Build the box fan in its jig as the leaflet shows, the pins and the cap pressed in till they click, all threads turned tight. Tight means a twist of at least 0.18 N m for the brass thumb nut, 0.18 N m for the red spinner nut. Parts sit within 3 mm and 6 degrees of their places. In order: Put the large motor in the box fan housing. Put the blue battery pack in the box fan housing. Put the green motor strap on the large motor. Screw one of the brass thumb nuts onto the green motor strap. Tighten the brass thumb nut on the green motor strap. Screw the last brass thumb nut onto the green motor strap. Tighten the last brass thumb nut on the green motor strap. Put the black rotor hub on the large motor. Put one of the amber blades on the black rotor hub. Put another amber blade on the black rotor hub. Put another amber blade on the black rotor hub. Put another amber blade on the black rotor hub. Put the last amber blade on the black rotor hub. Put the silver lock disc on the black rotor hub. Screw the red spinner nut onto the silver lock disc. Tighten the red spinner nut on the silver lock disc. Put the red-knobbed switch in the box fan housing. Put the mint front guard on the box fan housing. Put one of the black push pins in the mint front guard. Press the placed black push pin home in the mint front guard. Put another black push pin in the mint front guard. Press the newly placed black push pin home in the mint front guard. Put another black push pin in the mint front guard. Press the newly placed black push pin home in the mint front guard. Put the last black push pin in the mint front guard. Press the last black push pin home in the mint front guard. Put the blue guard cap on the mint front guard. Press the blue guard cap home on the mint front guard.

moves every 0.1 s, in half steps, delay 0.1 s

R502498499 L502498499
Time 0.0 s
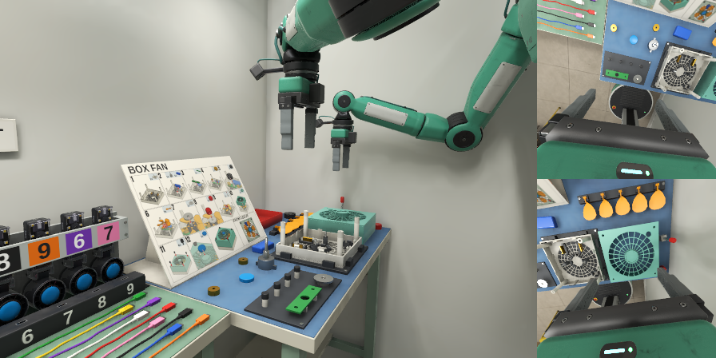C508 R557529525501600500546500589110e645496505 L511508416500600501546499589110e519465323

B502503501
B508510504
B515520509
B523530514
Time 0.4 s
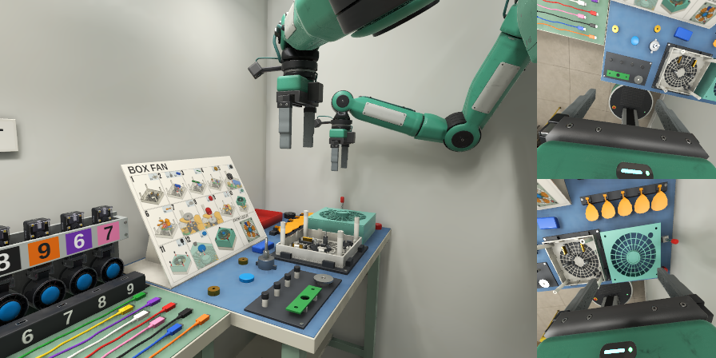C508 R554529523500600500545500589110e643496504 L509507414500600500545500589110e518465322

B529539517
B534546520
B537551522
B540554524
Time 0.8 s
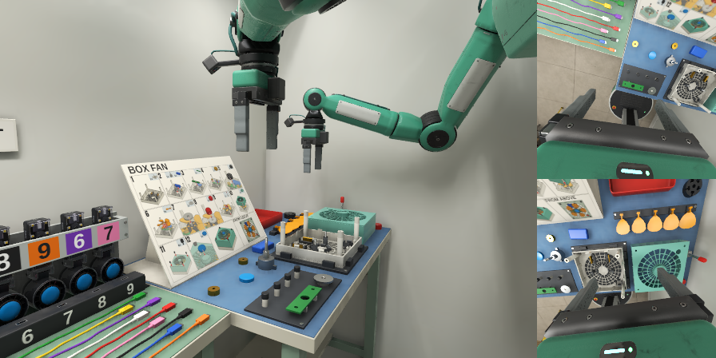C508 R527529508501600500540500591110e620496495 L488508397501600500540499591110e504464308

B540555524
B539553523
B537550522
B532543519
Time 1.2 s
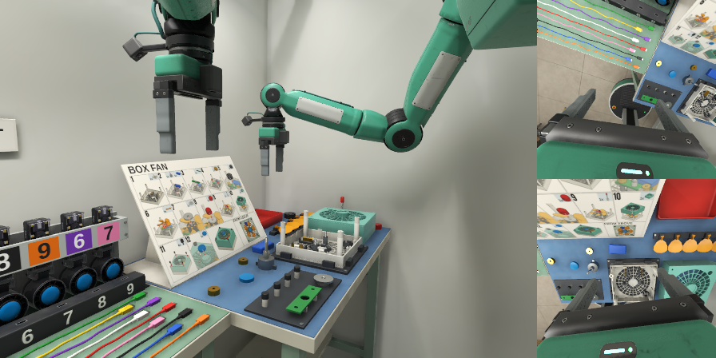C508 R495529487501600500534499594110e589496481 L463508374501600501534499594110e485465286

B526536516
B520527512
B513517508
hold
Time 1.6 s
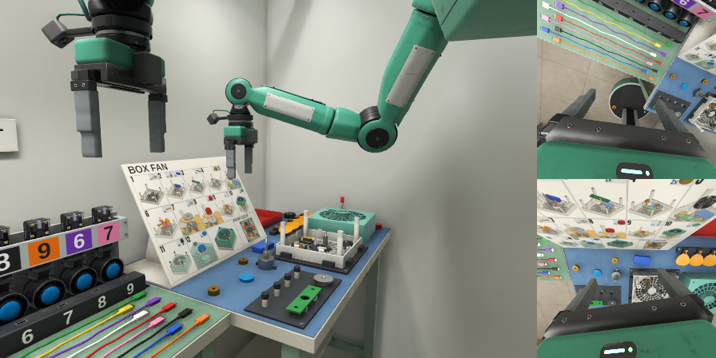C508 R475529472501600501530499595110e567496469 L448508357501600501530499595110e473465269

hold
hold
hold
hold
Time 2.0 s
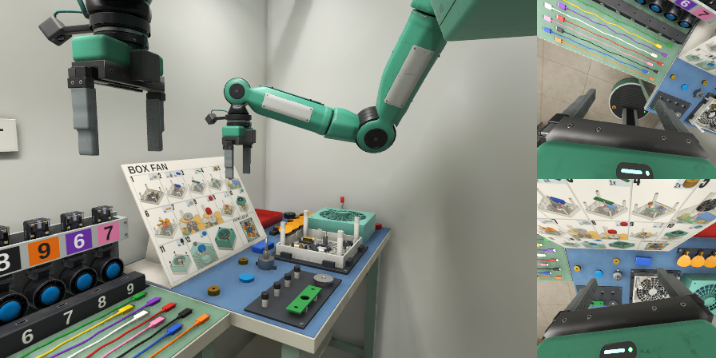C508 R475529473500600500530500595110e565496468 L449507358500600501530499595110e472465268

hold
R501498497 E491491
E470471
E449451
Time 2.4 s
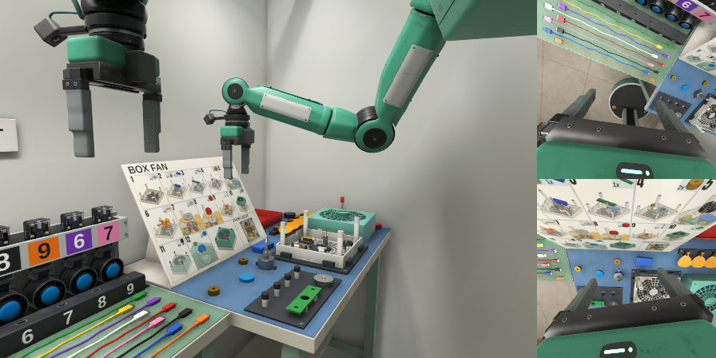C508 R474529472501600500530499595110e565496468 L448508357501600501530499595110e472465268

E443445
E457458
hold
hold
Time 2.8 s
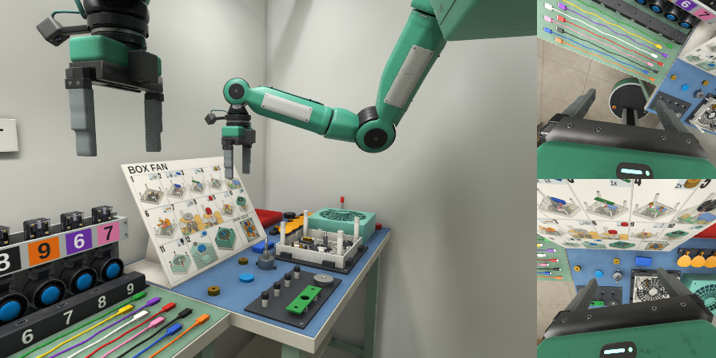C508 R475529472501600500530500595110e565496468 L448508357500600501530499595110e472465268

hold
hold
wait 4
R501496499e493506501 L503496500e497506503
Re491512502 Le496510504
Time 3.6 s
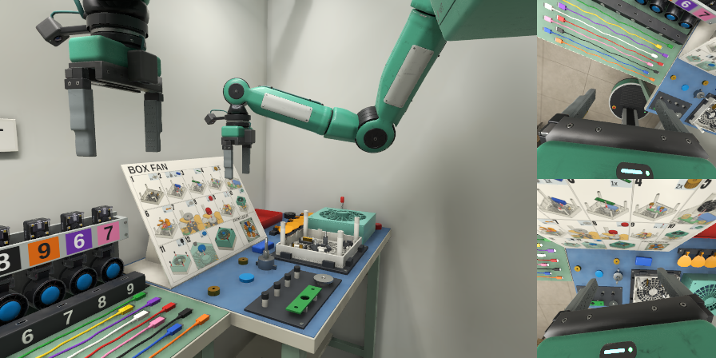C508 R475529472501600500530500595110e565496468 L448508357500600501530499595110e472465268

Re490516504 Le493514504
Re488520505 Le493516504
Re487524504 Le491520502
Re486528505 Le490522504
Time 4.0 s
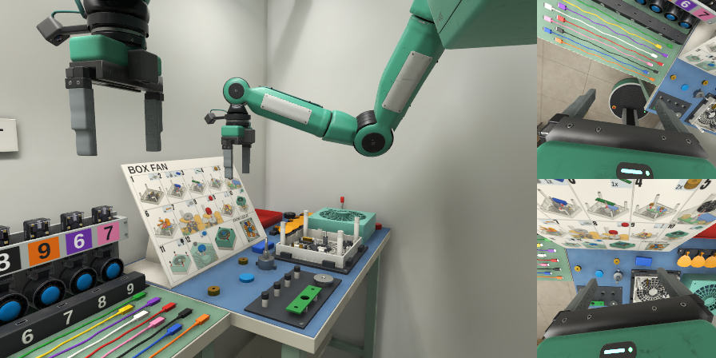C508 R475529472500600500530500595110e564499469 L448508358500600501530499595110e471467268

Re484530506 Le488524505
Re483532508 Le488528505
Re483530511 Le490528507
Re487520528 Le488526508
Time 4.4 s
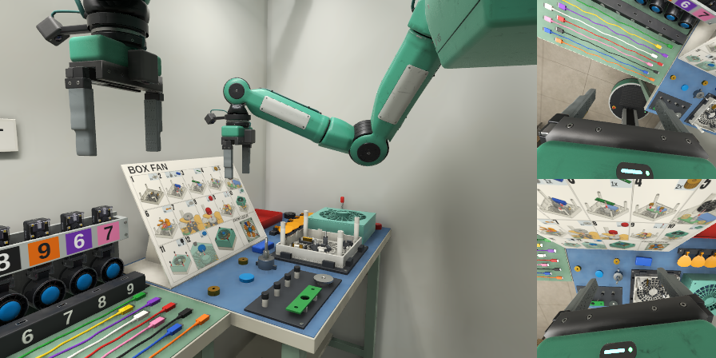C508 R475529472500600500530500595110e562506470 L448508357500600501530499595110e469472268

Re491508546 Le488526508
Re492502553 Le488528508
R503498500e491500549 Le488528508
Re491502543 Le488526508
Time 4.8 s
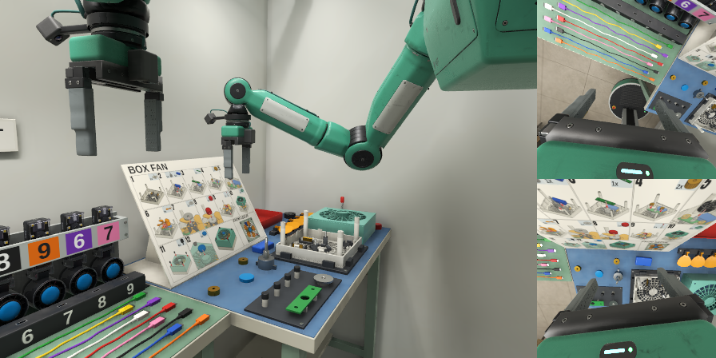C508 R475529472500600501530499595110e560509478 L448508357500600501530499595110e467478269

Re488504538 Le488526508
R503498497e489504532 L503498497e491524508
Re490502525 Le493520507
Re492500521 Le493514507
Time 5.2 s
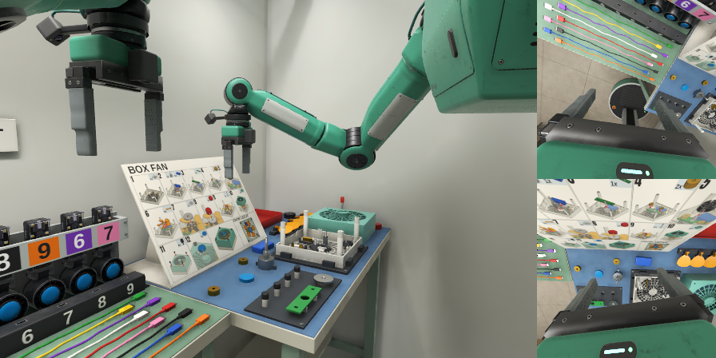C508 R475529472501600500530499595110e559510486 L448508357500600501530499595110e465483271

Re492500515 L503500500e494512505
R503500500 Le495510507
L501500499
hold
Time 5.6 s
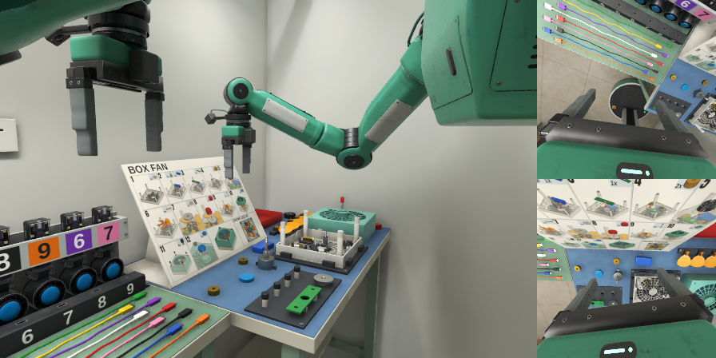C508 R475529472501600500530500595110e558510490 L448508358500600501530499595110e464486272

hold
hold
R501496499e495492507 L501500489
R501494499e495484513 L497500479e500482476
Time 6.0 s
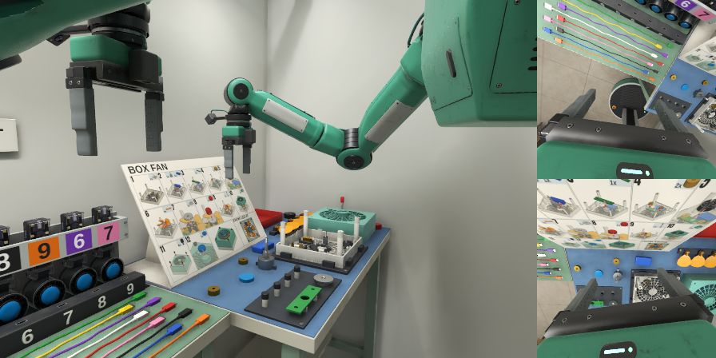C508 R475529472500600500530500595110e558510490 L448508357500600501530499595110e464486272

R501492499e495482515 L492498459e501460450
R503494497e498484513 L487498441e505442431
R506498495e499486511 L486500431e511438423
R510500488500498500500e504484513 L486498434e516452431
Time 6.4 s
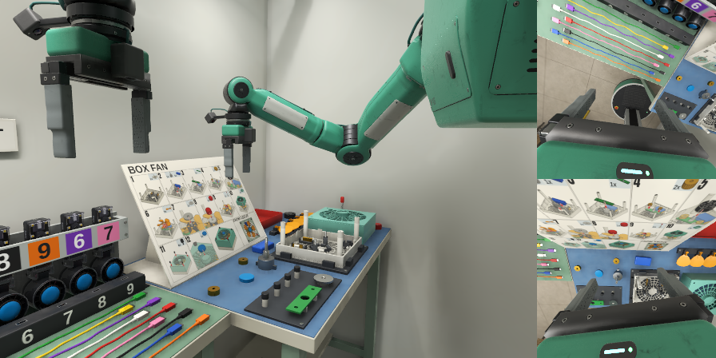C508 R475528472501600500530500595110e559507493 L446508348500600500530500595110e464479262

R522508477500496500500e513480520 L490498450e515476454
R536520465500494500460e524472529 L494498470
R553538449500490500460e537468534 L499500487
R567552437500488500460e540468532
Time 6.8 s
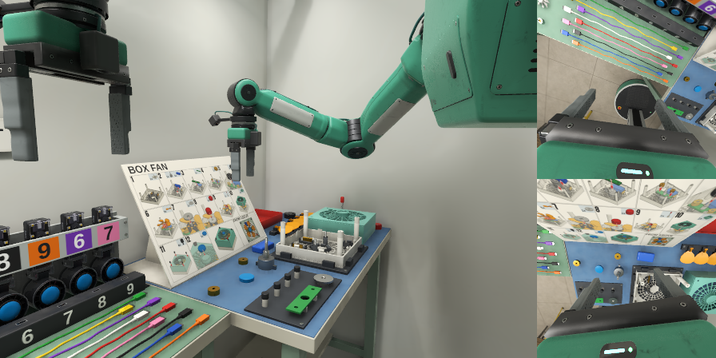C508 R480531467500600501527499596087e562503497 L443508339500600501530499595110e467472251

R567564434500488500460e537490517
R559572440500488500474 L501498499
R545578454499492499500
R528576472497496500500
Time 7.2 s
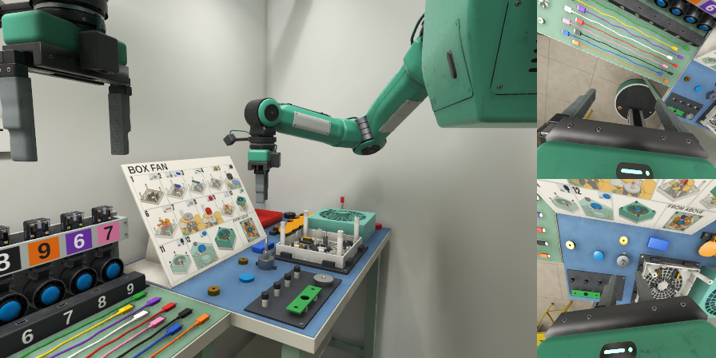C508 R493545454501600501518498598032e570500501 L443508339500600501530499595110e467472251

R513570485
R507562493500498500500
R503548497
R501534499
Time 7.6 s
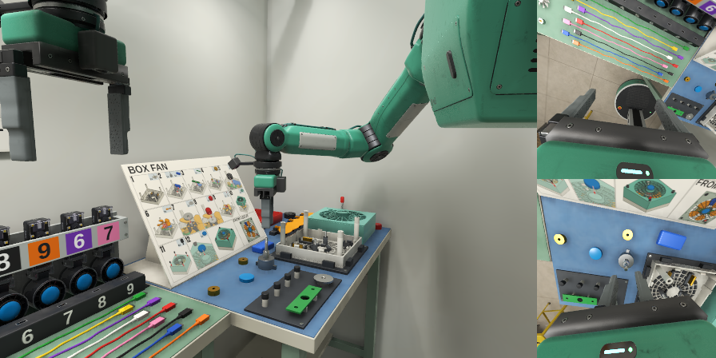C508 R495559451501600501517499599032e574505499 L443508339500600501530499595110e467472251

R501516499
R503506500
hold
hold
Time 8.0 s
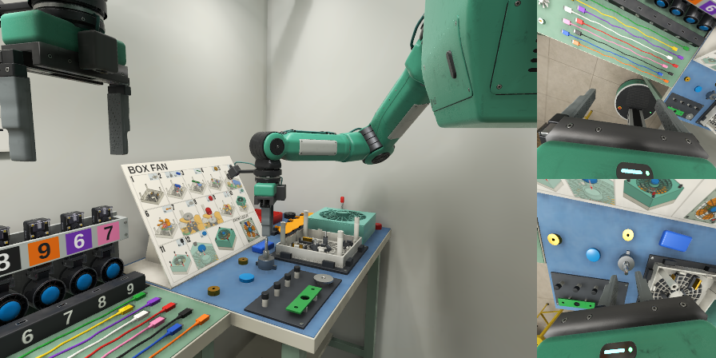C508 R495563451501600501517499599032e575507498 L443508339500600501530499595110e467472251

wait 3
L504498499
hold
L504498499
hold
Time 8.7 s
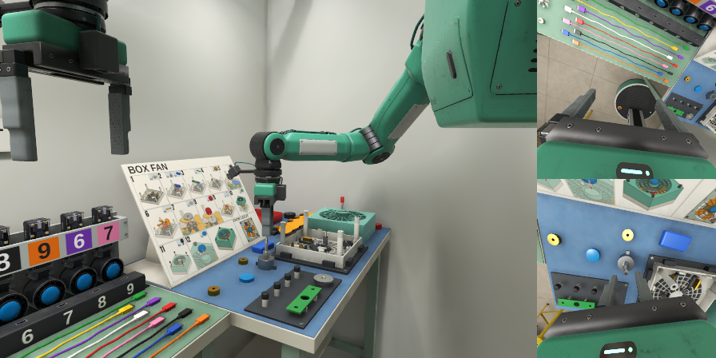C508 R495563451501600501517499599032e575507498 L444508339500600501530499595110e467472251

R503498500
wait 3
R501498499
hold
hold
R500506500
R499518499
R499534499
R500546500
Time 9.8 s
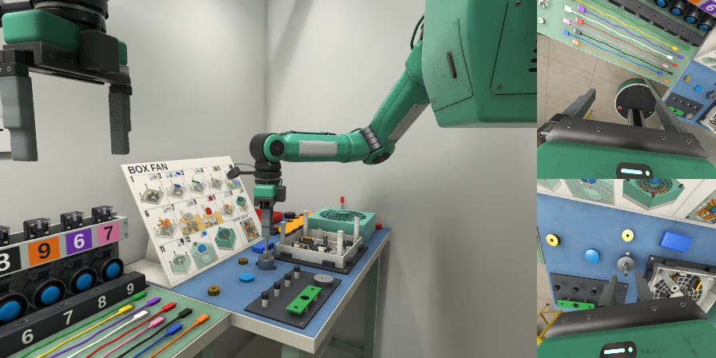C508 R495564451501600501517499599032e575507497 L444508339500600501530499595110e467472251

R501554499
R501554499
R501540499
R500526500
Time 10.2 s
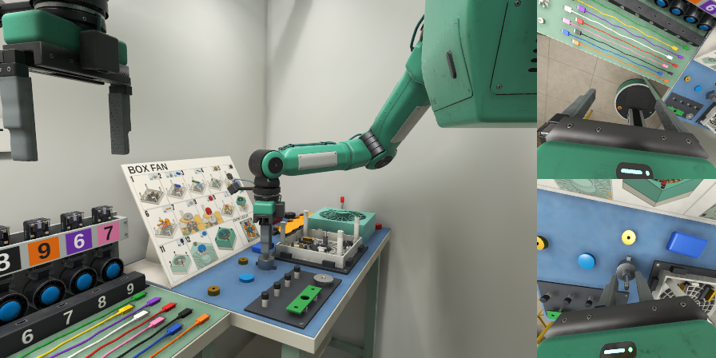C508 R495575451501600501517499599032e575511495 L444508339500600501530499595110e467472251

R501510499
hold
R503500500500500500468
hold
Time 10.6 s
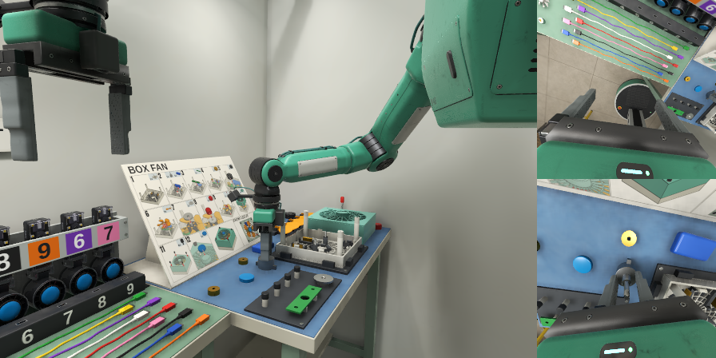C508 R495579451501600501517499599031e576512494 L444508339500600501530499595110e467472251

hold
R501498499
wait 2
R501490499
R501478499
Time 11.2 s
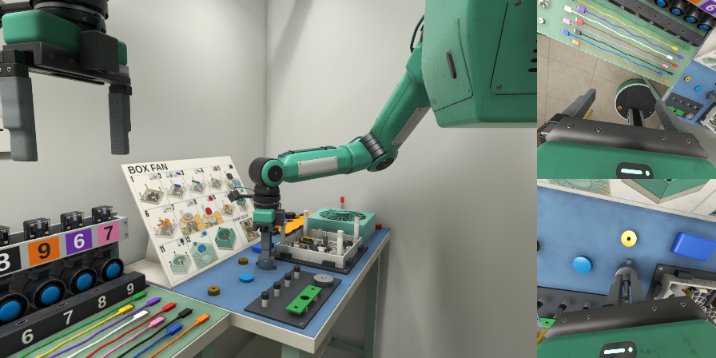C508 R495579451501600501517499599015e576512494 L444508339501600501530499595110e467472251

R504458502
R507440505
R519422512
R534416523
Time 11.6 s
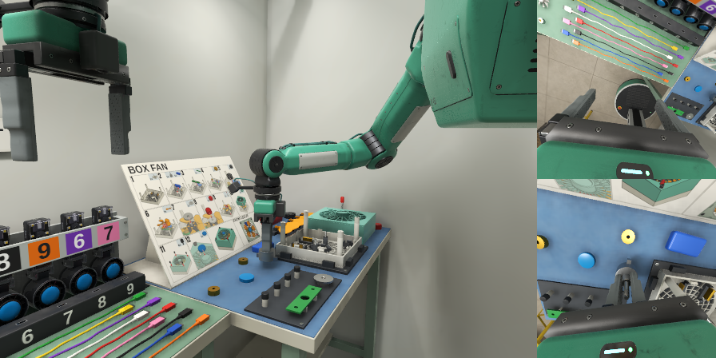C508 R495571452501600501517499599015e576509496 L444508339501600501530499595110e467472251

R558420537e546438547
R574432549
R588452558499498501500
R593474561
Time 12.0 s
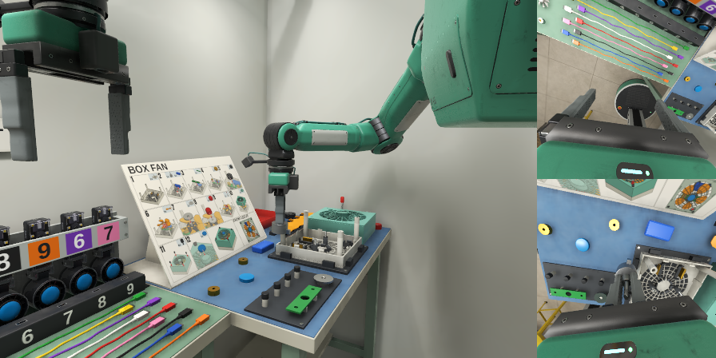C508 R505555459501600501517499599015e585497505 L444508339501600501530499595110e467472251

R596498561
R592520559
R578542550
R563558540
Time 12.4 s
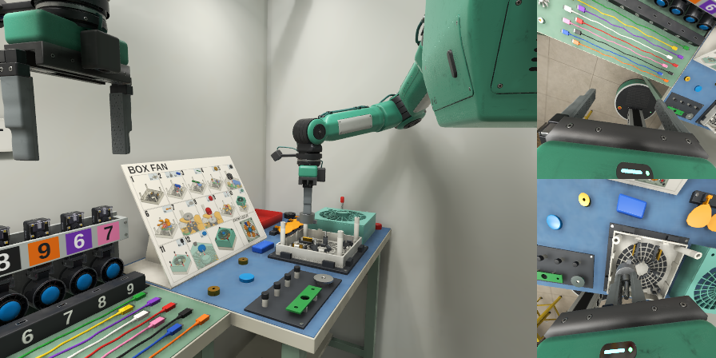C508 R524554471500600500516500599015e605477512 L444508339500600501530499595110e467472251

R543562526
R525558515
R513544505
R506530500
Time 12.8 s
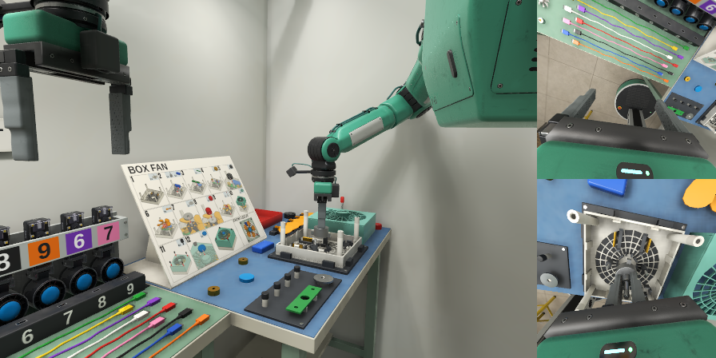C508 R534567478500600500515500599015e610472513 L444508339500600501530499595110e467472251

R503516497
R500506497
hold
R501498499
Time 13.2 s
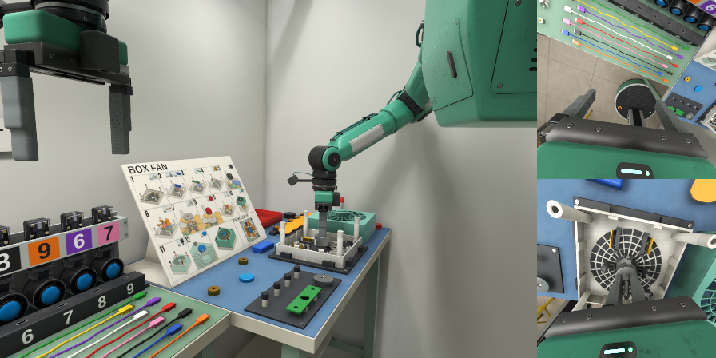C508 R534572478500600500516500599015e610475512 L444508339500600501530499595110e467472251

R501498499
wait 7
R499498499500498500500
R497500497500496500500
R497502497500496500500
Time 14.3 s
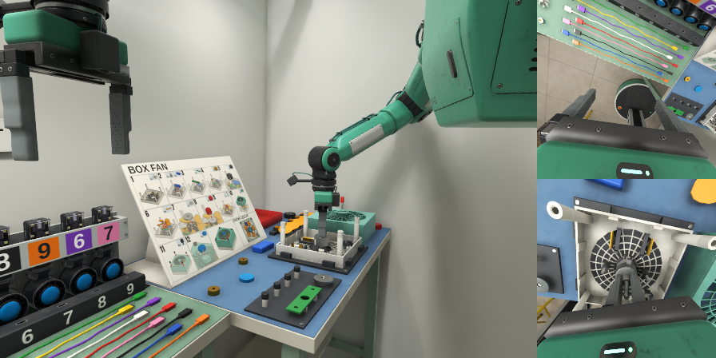C508 R534572478500600500515500599015e610475512 L444508339500600501530499595110e467472251

hold
R501502499
R501506499
R501508499
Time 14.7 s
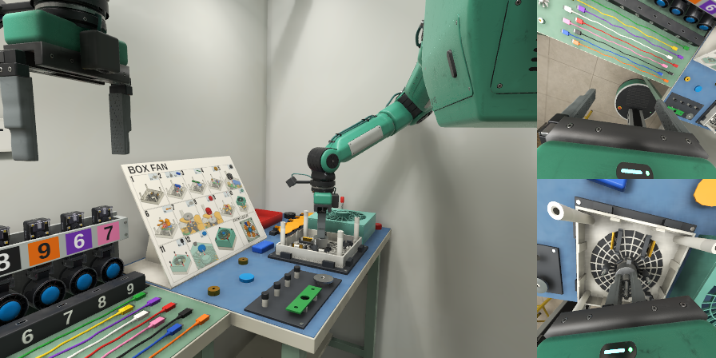C508 R534573478500600500513500599015e609476512 L444508339500600501530499595110e467472251

R501506499
R501506499
R501506499
hold
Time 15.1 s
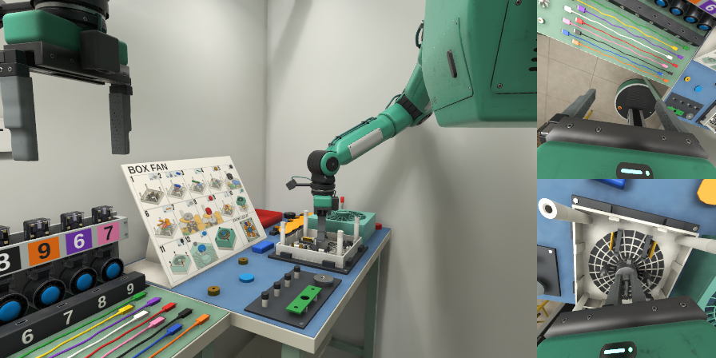C508 R534575478500600500513500599015e609478511 L444508339500600501530499595110e467472251

hold
hold
R501498499500500500510
hold
hold
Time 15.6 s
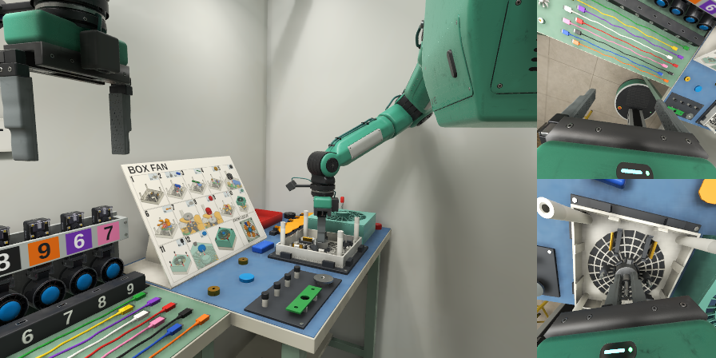C508 R534575478500600500513500599025e609478511 L444508339500600501530499595110e467472251

hold
R501494499
R501486499
R501468499
R501450499
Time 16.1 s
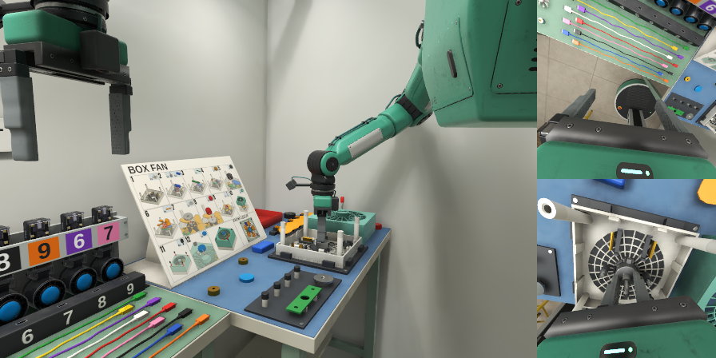C508 R534574478500600500513500599025e609477512 L444508339500600500530499595110e467472251

R501436499
R503434497
R497442500500496500528
R487460501500488500500
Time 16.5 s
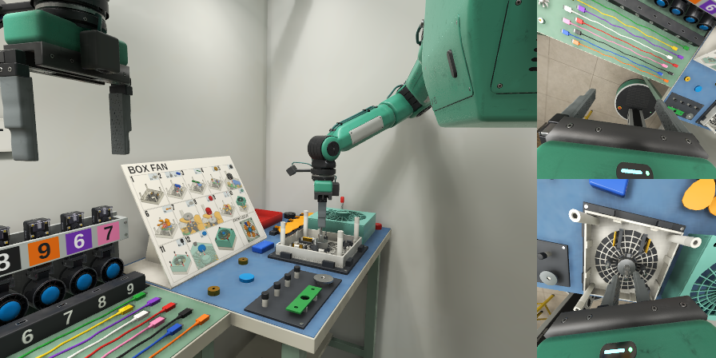C508 R534563478500600500513500599025e610470513 L444508339500600500530499595110e467472251

R469478501500474500500
R447490505500458500500
R425496509500442500500
R405498511501426501500
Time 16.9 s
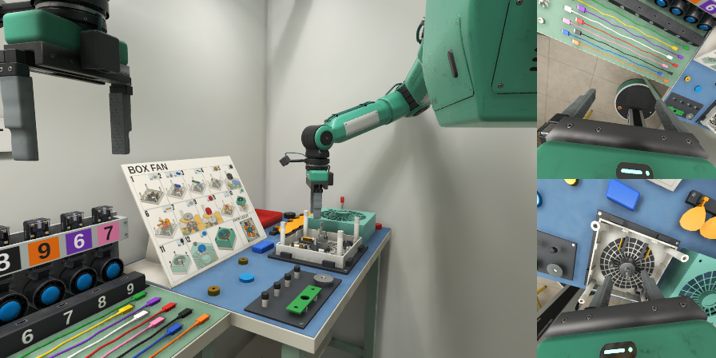C508 R527557479500600500496500600053e608472513 L444508339500600501530499595110e467472251

R395498512501416501500
R392498512501414501500
R403506510500422500500
R420516508501434501500
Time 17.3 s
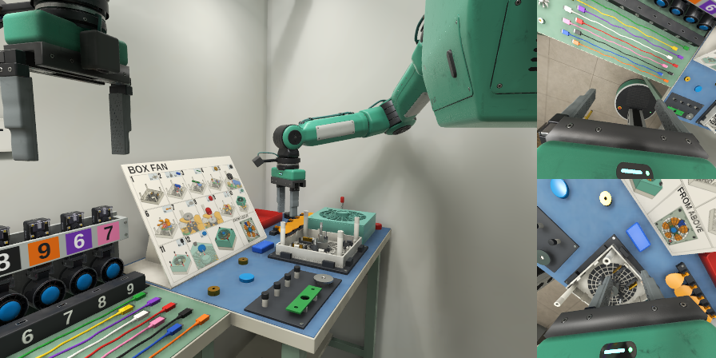C508 R506557482500600500443500582053e593486511 L444508339500600500530499595110e467472251

R445532505501452501500
R467548503501472501500
R484558501501486501500
R494560500
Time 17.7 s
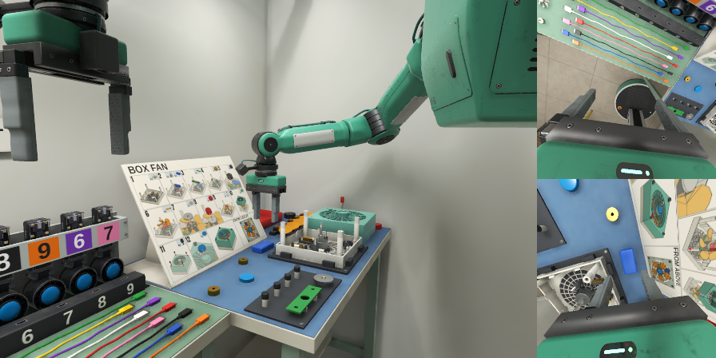C508 R493564483501600500418501557053e582493507 L444508339500600501530499595110e467472251

R500552500
R501538499500500500500
R501524499
R501512499
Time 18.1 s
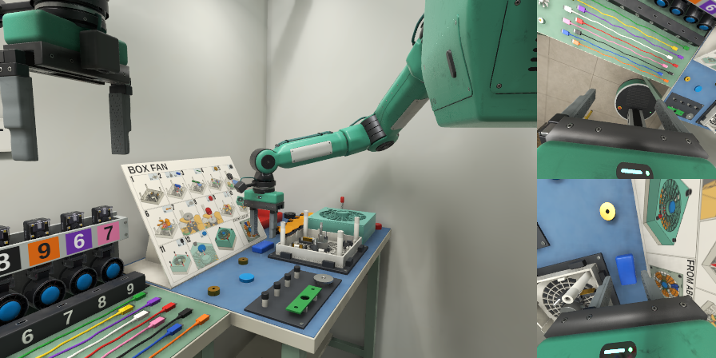C508 R492575483500600500416500555053e580498504 L444508339500600501530499595110e467472251

hold
R501498499
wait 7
R501504499
R501512499500502500500
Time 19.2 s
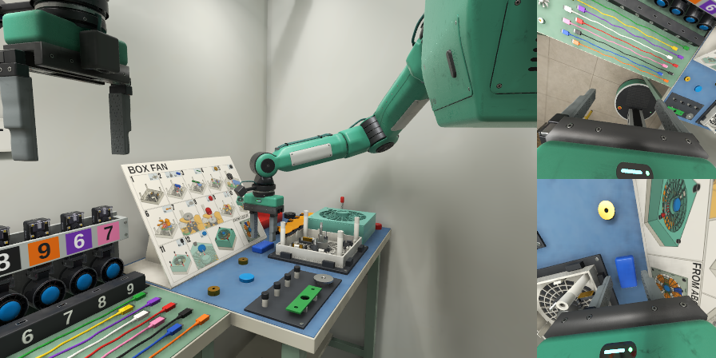C508 R492577483500600500416500555053e580498504 L444508339500600501530499595110e467472251

R501524499
R501532499
R501528499e490508495
R500518500
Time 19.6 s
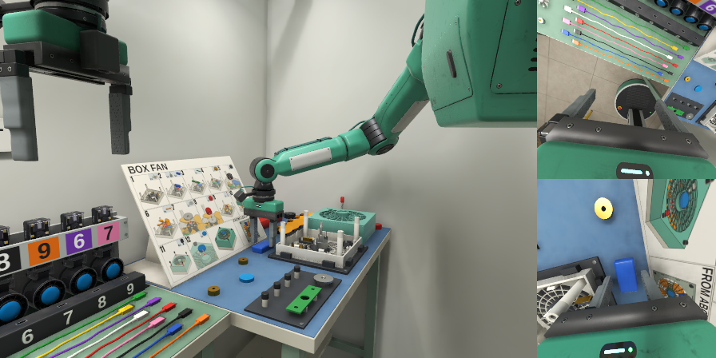C508 R492581483501600500417501556053e579500502 L444508339500600501530499595110e467472251

R500506500501502501500
hold
hold
hold
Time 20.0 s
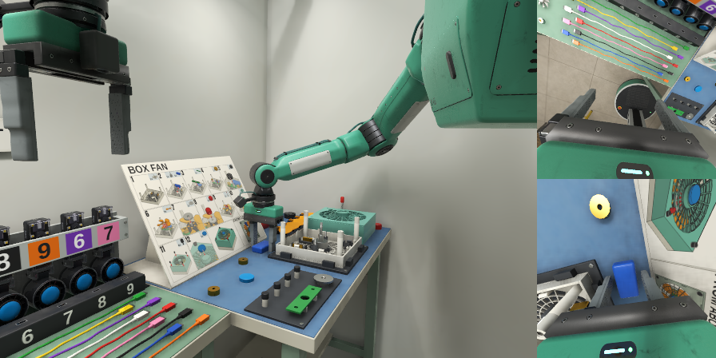C508 R492584483500600501417500556053e579501502 L444508339500600501530499595110e467472251

R501498499500500500460
R501498499500500500460
R501498499500500500460
R501498499500500500490
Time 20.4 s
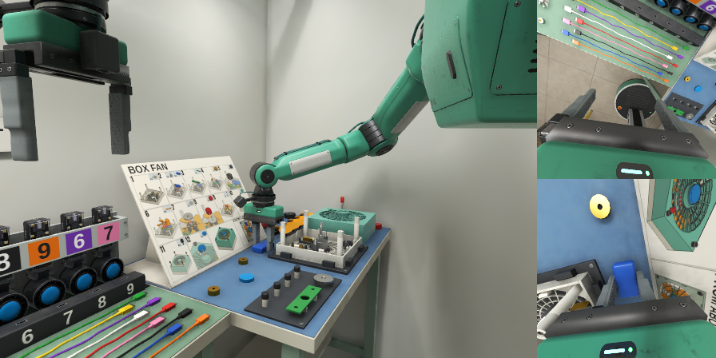C508 R492584483500600500417500556036e579501502 L444508339500600501530499595110e467472251

R501498499500500500490
R501498499500500500490
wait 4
R503490500
R503478500
R508458500500498500500
R518444499
R538440500500498500500
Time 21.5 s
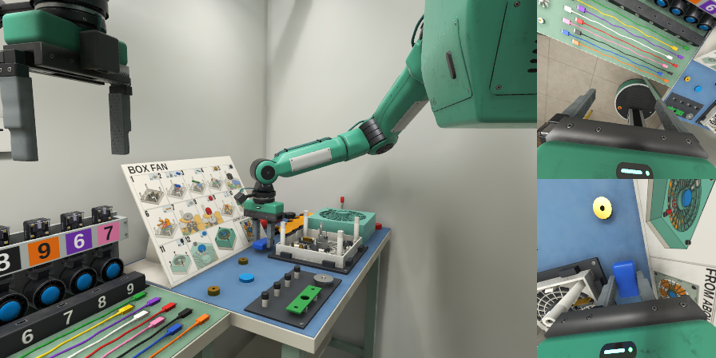C508 R493580483500600500417500556036e580499504 L444508339501600501530499595110e467472251

R559448503500496500500
R580466505500494500500
R592482503500492500500
R591498501497492500500
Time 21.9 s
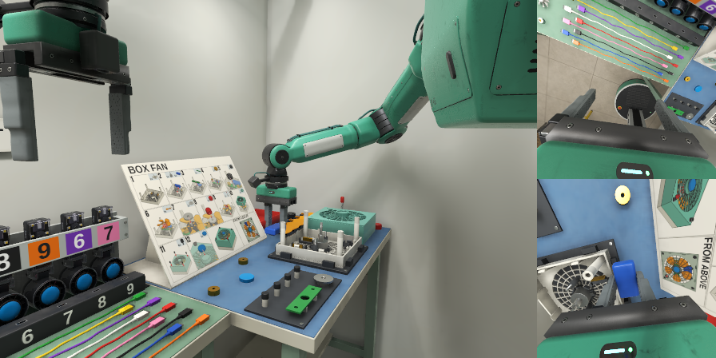C508 R504570484500600501416500553036e590490509 L444508339501600501530499595110e467472251

R578510502497494500500
R554516502
R533516500500498500500
R516512499
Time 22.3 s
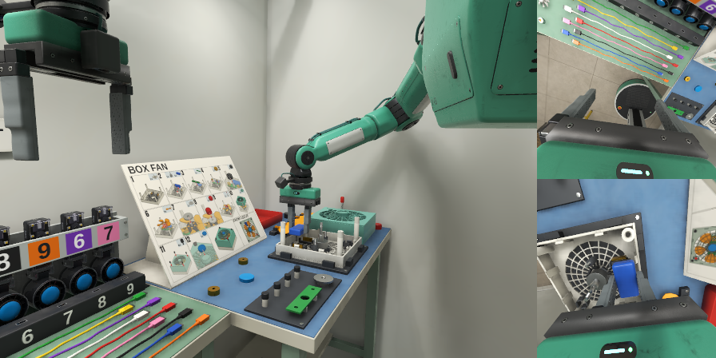C508 R519572485500600500413500550036e601481512 L444508339500600501530499595110e467472251

R510506499
hold
hold
hold
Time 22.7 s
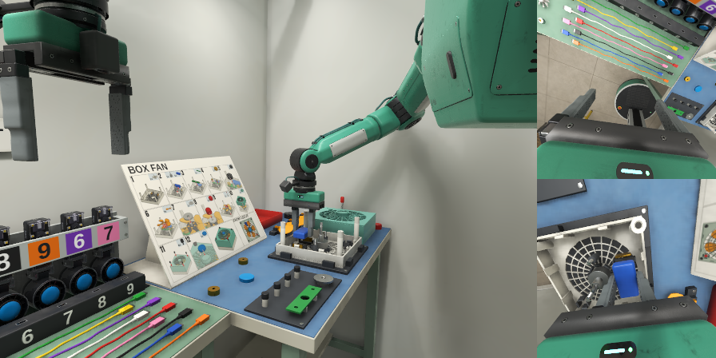C508 R522574485500600500413500549036e602480512 L444508339501600501530499595110e467472251

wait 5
R501504499
R500510500
R501510499
R500508497
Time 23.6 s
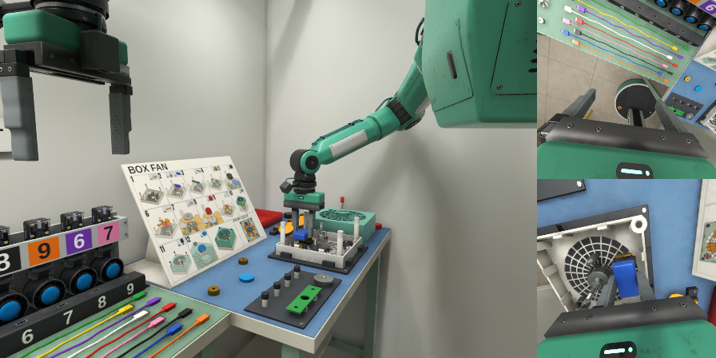C508 R522575485500600500413500549036e602481512 L444508339500600501530499595110e467472251

R500506497
R501506499
R501508499
R501510499
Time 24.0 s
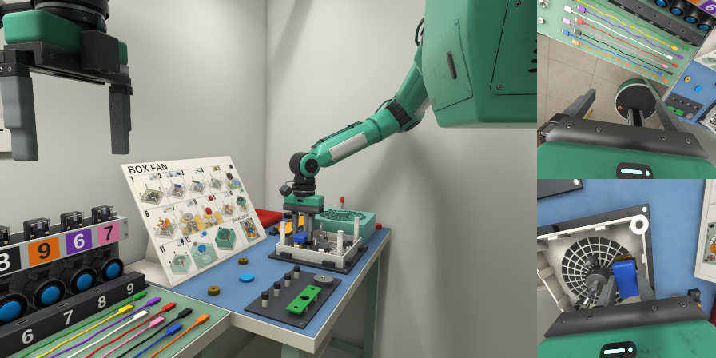C508 R521577485500600500413500549036e601482511 L444508339500600501530499595110e467472251

R501510499
R501508499
R501506499
hold
